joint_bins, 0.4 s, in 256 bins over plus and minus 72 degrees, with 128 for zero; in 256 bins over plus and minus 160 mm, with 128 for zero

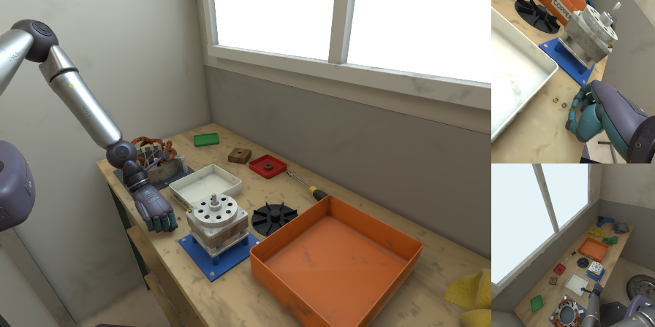R joints -51 77 -39 120 36 8 79, 381 -52 816, 0 0 -100, 14 -99 0, 0, tips 18 35 106, 19 56 108, 7 44 67, -10 40 60, -21 40 54. Torso joints 798. Base. Camera 221 -652 1360, 51 69 -51, 78 -62 -5

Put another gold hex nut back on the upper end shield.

128 126 127 129 127 129 127 0 128 129 127 128 127 127 128 129 127 127 129 126 128 129 127 128 128 128 128
